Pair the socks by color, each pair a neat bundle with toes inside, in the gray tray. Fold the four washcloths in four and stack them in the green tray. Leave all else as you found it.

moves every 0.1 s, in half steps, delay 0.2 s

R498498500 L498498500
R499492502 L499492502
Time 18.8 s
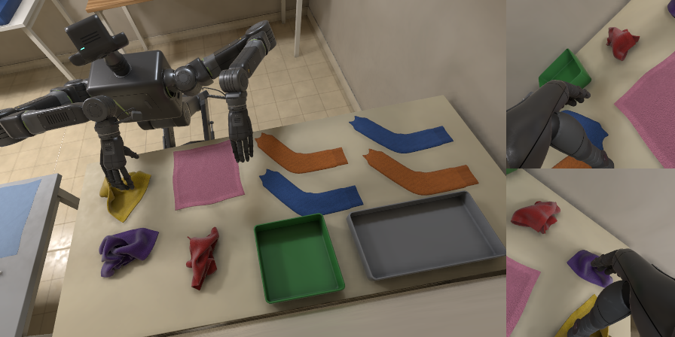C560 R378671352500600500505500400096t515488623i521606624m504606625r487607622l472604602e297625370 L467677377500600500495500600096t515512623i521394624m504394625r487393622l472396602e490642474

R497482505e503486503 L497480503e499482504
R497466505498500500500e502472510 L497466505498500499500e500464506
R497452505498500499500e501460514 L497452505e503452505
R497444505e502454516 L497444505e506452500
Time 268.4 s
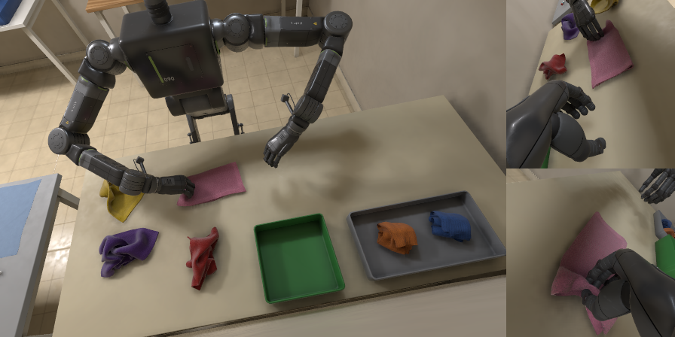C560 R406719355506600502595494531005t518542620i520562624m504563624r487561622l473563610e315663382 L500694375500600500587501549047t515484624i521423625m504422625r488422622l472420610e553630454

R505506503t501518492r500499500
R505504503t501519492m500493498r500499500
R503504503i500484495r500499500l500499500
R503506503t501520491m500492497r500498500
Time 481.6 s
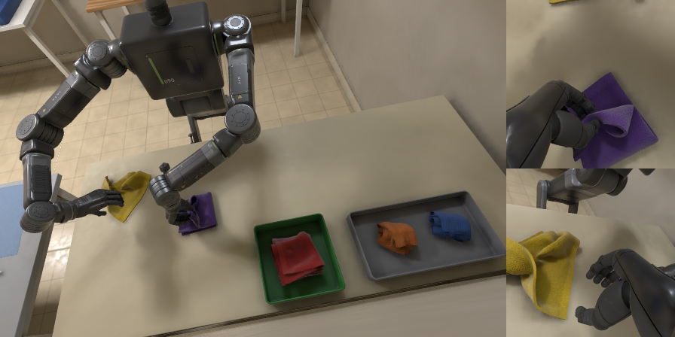C560 R347697332505600506565492576046t515516624i521577625m504578625r487578622l472580609e306644379 L417712330550585513583448521000t517456622i523440626m504442625r488447622l472445609e475641371

L500500500
hold
hold
Li497518493
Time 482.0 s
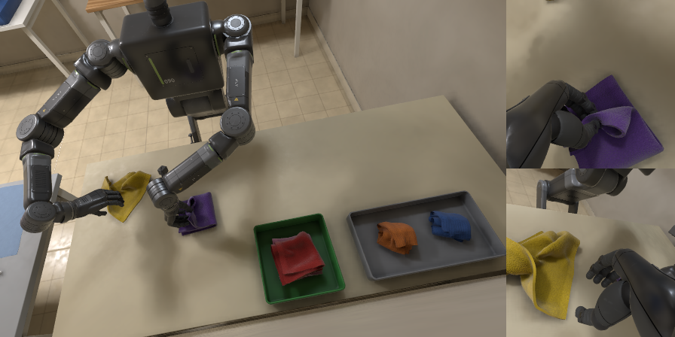C560 R347697332505600506565492576046t515516624i521577625m504578625r487578622l472580609e306644379 L415715330551585513582447521000t517456622i523440626m504441625r488447622l472445609e472644371

Lt500487494i498512496m500504498r500496500l500495500
L500496502t499506501i499499499m500494500r500489500l500491500
Lt498519503i500490500m500488501r500485500l499485500
L499496502t498522503i499489500m500489501r500490500l500488500
L499496502500500502500i500491500m500493500r500492500l501491500
Lt500506500i500497500
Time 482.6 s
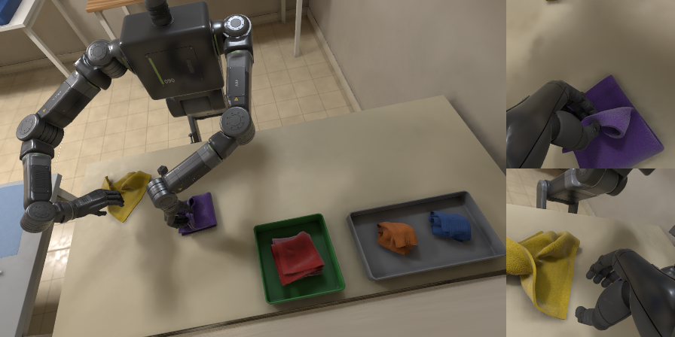C560 R347697332505600506565492576046t515516624i521577625m504578625r487578622l472580609e306644379 L415715330551585513582447521012t516463623i521437625m504435625r488437622l472436610e472644371

L500496500
L498496500
L496494501499502502500
L496494501499502504500m500501500
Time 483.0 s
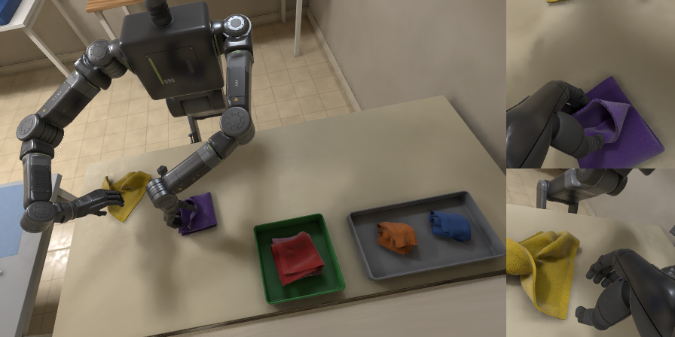C560 R347697332505600506565492576046t515516624i521577625m504578625r487578622l472580609e306644379 L415714330551585513583448521034t515478624i521429625m504429625r487429622l473427610e472644371

L496494501498500507500
L490494500498500509500
L485494498497500511500
L479494497497500513500
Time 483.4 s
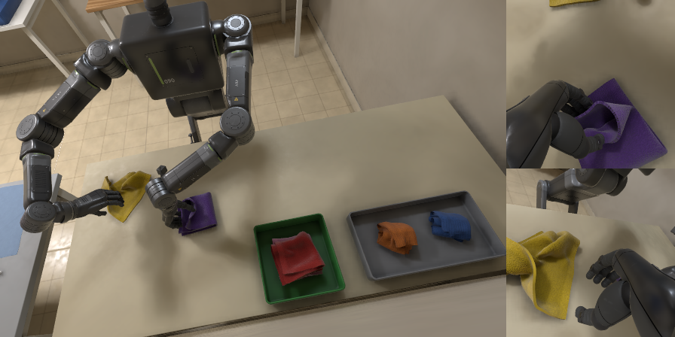C560 R347697332505600506565492576046t515516624i521577625m504578625r487578622l472580609e306644379 L413714330548587512584450521034t515478624i521429625m504429625r487429622l473427610e472644371

L476492496496500516500
L474492496496500517500
L476490494494500518500
L474490494495500520500
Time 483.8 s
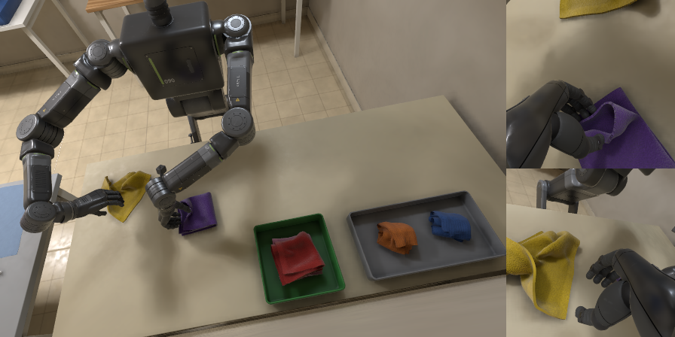C560 R347697332505600506565492576046t515516624i521577625m504578625r487578622l472580609e306644379 L409713329541591511588458522034t515478624i521429625m504429625r487429622l473427610e473645372

L472488495495500520500
L477486498495500520500
L483482498495500520500t500503500i500497500m500497500r500497500l500497500
L496474501495500520500t500505500i500495500m500494500r500495500l500494500
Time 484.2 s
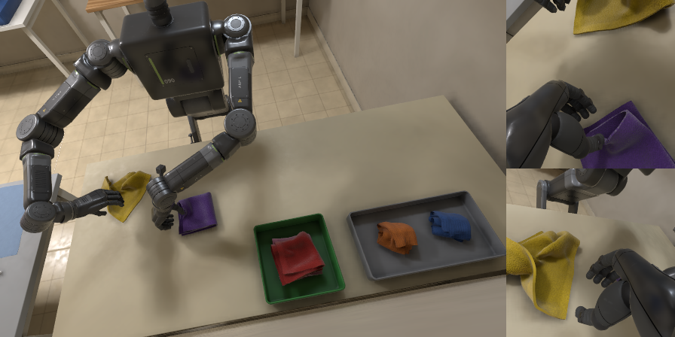C560 R347697332505600506565492576046t515516624i521577625m504578625r487578622l472580609e306644379 L404712327530595508592469523034t515478624i521429625m504429625r487429622l473427610e474647372

L507464502495500522500m500495500
L514452505494500524500
L514448507495500522500r500499500e553494505
L512452505497500519500
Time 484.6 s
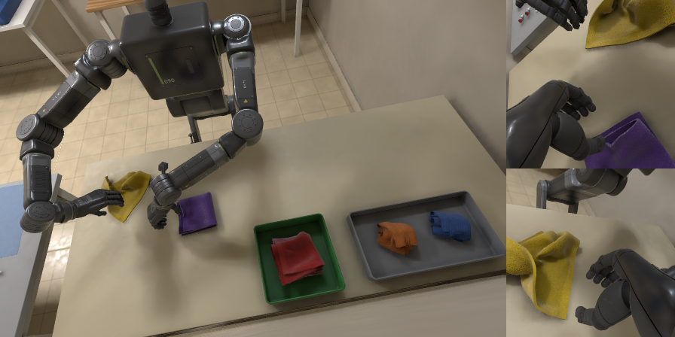C560 R347697332505600506565492576046t515516624i521577625m504578625r487578622l472580609e306644379 L400707326515599504596485524043t515482624i521424626m504424625r487424622l473422610e480648373

L509460504498500515500
L507476504498500509500
hold
L502498501
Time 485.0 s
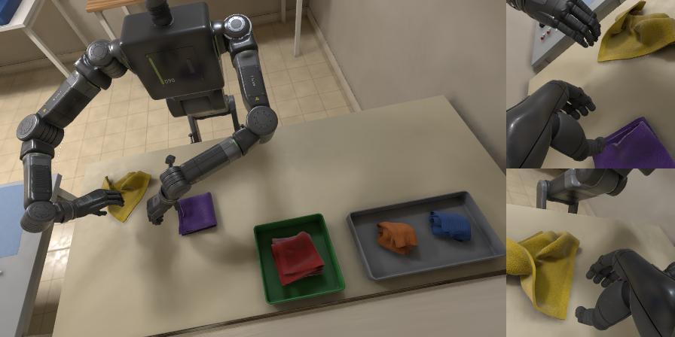C560 R347697332505600506565492576046t515516624i521577625m504578625r487578622l472580609e306644379 L402698327501600501597499524044t515483624i521424625m504424625r487423622l473421610e489647374

hold
hold
L518498506499500502500t500499500i500501500m500501500l500501500
L533500510499498504500
L550502512500498506500
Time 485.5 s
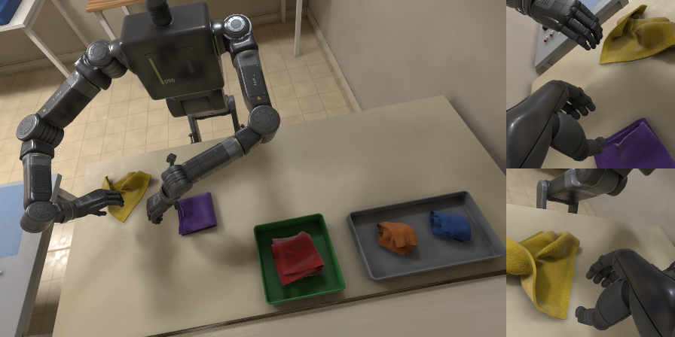C560 R347697332505600506565492576046t515516624i521577625m504578625r487578622l472580609e306644379 L402697327500600500597500524044t515483624i521424625m504424625r487423622l473421610e490647374

L559502514498500507500
L565502515498500509500
L566504517498498509500
L564506517498498509500e562508534
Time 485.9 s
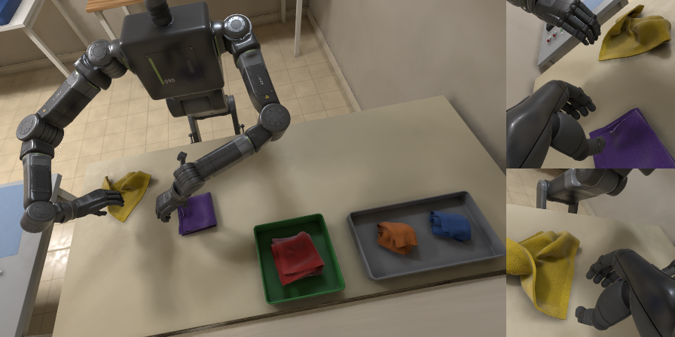C560 R347697332505600506565492576046t515516624i521577625m504578625r487578622l472580609e306644379 L411697329496600499597504525042t515482624i521425625m504425625r487423622l473422610e500650378

L560506516498500509500
L550510512498500509500
L542516512498500509500
L538526511500500506500
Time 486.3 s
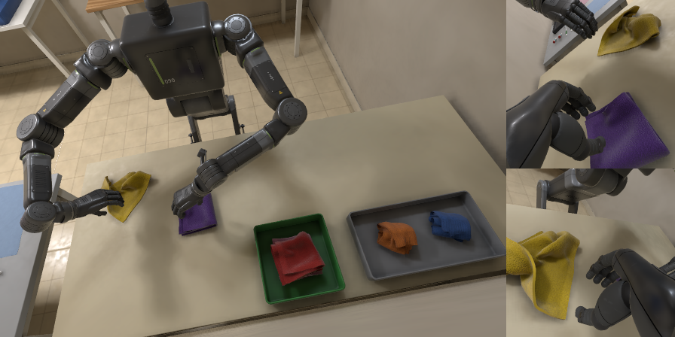C560 R347697332505600506565492576046t515516624i521577625m504578625r487578622l472580609e306644379 L423699331490599497596510526042t515482624i521425625m504425625r487423622l473422610e512652385

L533532510500500506500
L525534508499500504500
L518532506499500504500
L509528504
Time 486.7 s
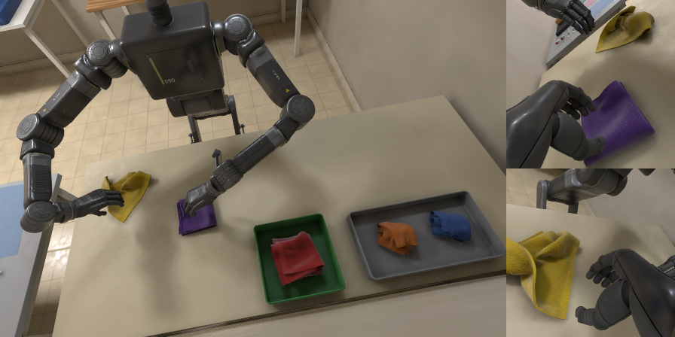C560 R347697332505600506565492576046t515516624i521577625m504578625r487578622l472580609e306644379 L431704333485599496595515526042t515482624i521425625m504425625r487423622l473422610e518656391

L505530503
L500526502
L500524502
L500520502
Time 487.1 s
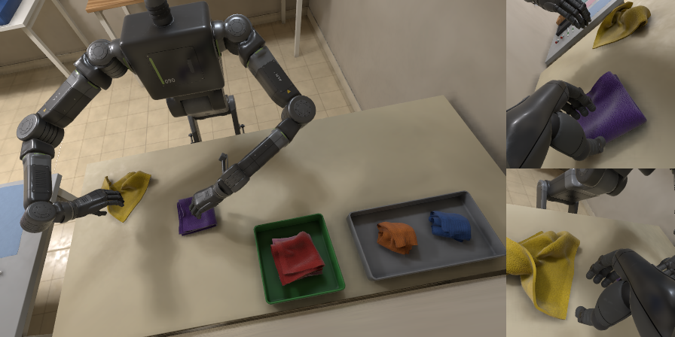C560 R347697332505600506565492576046t515516624i521577625m504578625r487578622l472580609e306644379 L433710334483599496595517526042t515482624i521425625m504425625r487423622l473422610e519659394

L500514502
L500508502
hold
hold
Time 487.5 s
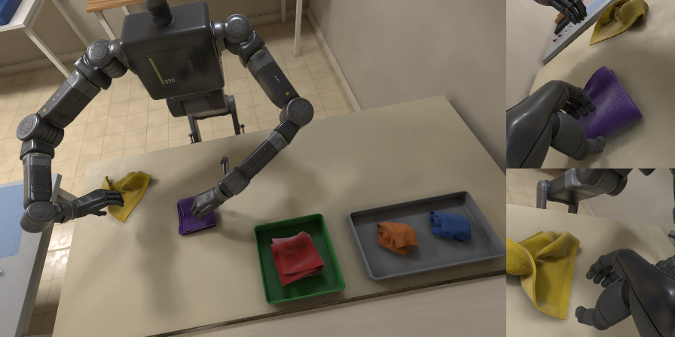C560 R347697332505600506565492576046t515516624i521577625m504578625r487578622l472580609e306644379 L433715334483599496595517526042t515482624i521425625m504425625r487423622l473422610e518662394

hold
hold
hold
L504496501
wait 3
